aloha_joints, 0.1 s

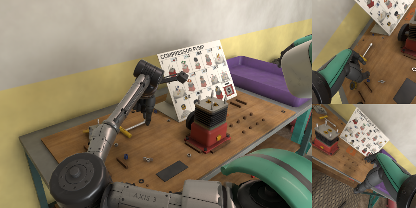R joints 130 90 -80 117 98 -90 19, 416 -345 286, 1 1 -100, 98 19 1, 96, tips 15 -12 123, 21 106 124, 4 106 125, -13 107 122, -28 104 102. L joints 94 51 -68 106 67 -79 38, 568 166 152, 0 1 -100, -97 25 0, 14, tips 15 -26 124, 16 -67 125, 6 -43 75, -10 -40 66, -22 -39 59. Torso joints 196. Base. Camera -82 492 578, 78 -43 -46, -48 -87 1
[1.642, 0.890, -1.185, 1.843, 1.176, -1.378, 0.659, 0.14, 0.015, -0.026, 0.124, 0.016, -0.067, 0.125, 0.006, -0.043, 0.075, -0.010, -0.040, 0.066, -0.022, -0.039, 0.059, 2.272, 1.568, -1.392, 2.034, 1.709, -1.564, 0.324, 1.00, 0.015, -0.012, 0.123, 0.021, 0.106, 0.124, 0.004, 0.106, 0.125, -0.013, 0.107, 0.122, -0.028, 0.104, 0.102, 0.196, 0.000, 0.000, 0.000]

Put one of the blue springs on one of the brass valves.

[1.555, 0.995, -1.192, 1.863, 1.133, -1.289, 0.648, 0.14, 0.015, -0.026, 0.124, 0.015, -0.067, 0.125, 0.006, -0.043, 0.074, -0.010, -0.040, 0.065, -0.021, -0.039, 0.059, 2.272, 1.568, -1.392, 2.034, 1.709, -1.564, 0.324, 1.00, 0.015, -0.012, 0.123, 0.021, 0.106, 0.124, 0.004, 0.107, 0.125, -0.013, 0.107, 0.122, -0.028, 0.104, 0.102, 0.196, 0.000, 0.000, 0.000]
